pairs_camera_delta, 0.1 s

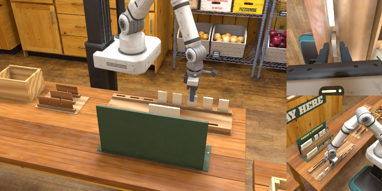R 232 7 1449, 2 83 55, -27 54 -80, 26. Base. Camera 885, -2 -83 -55

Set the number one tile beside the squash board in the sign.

position x=+0 y=+0 z=+0 grip=-26
